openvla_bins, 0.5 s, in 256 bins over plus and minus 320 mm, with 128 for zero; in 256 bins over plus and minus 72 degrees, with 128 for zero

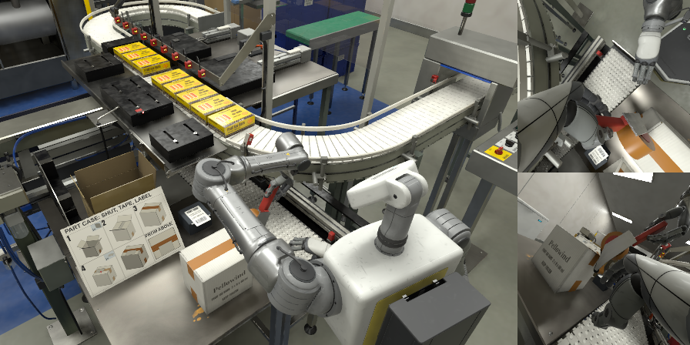R 147 335 1542, -58 47 66, -73 -67 -16, 59, tips 13 14 134, 25 88 135, 7 89 135, -11 89 132. L 44 88 1477, -64 71 29, -60 -22 -77, 17, tips 16 -33 133, 26 -66 136, 7 -67 135, -11 -56 129. Base. Camera 1362, 1 -78 -62

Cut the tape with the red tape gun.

128 128 128 128 128 128 144 128 128 128 128 128 128 128 128 128 128 128 128 108 109 94 142 140 115 5 128 128 128 128 128 128 128 128 128 128 128 128 128 128 128
